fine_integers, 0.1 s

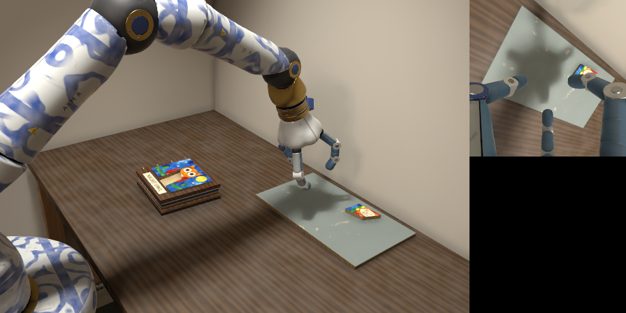R 709 12 91, 33 -9 -94, 5 -99 11, 65, tips 0 -41 142, 35 20 142, -35 20 142. Base. Camera 67 -632 596, 50 73 -46, 83 -56 1
70907,1157,9096,29977,1058,5002,6504,0,-4071,14242,3510,1988,14200,-3516,2014,14236,0,0,0

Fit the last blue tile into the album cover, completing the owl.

74265,-2847,8208,29344,2258,6184,6483,0,-4057,14242,3506,1980,14207,-3507,2016,14243,-1,1,-1
